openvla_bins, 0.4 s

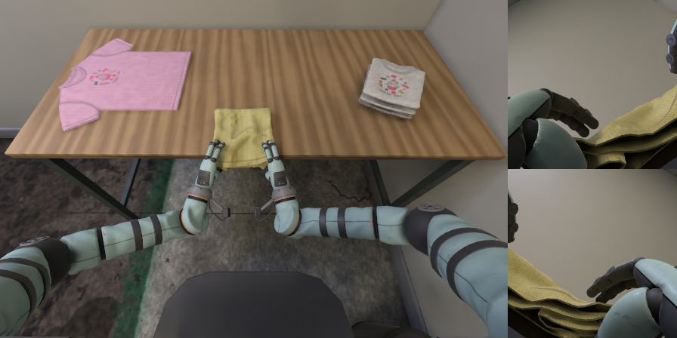R 33 -40 663, -30 -56 77, 1 -81 -59, 57, tips 13 5 104, 18 74 105, 3 75 105. L -93 -41 664, 32 -55 77, 0 81 58, 55, tips 13 -6 104, 18 -73 105, 3 -74 105. Base. Head 0 52. Camera 558, 0 -52 -86

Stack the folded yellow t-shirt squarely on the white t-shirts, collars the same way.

128 126 124 128 128 128 143 128 132 128 128 123 128 128 122 128 128 126 124 128 128 128 145 128 125 128 128 130 128 128 129 128 128 128 128 128 128
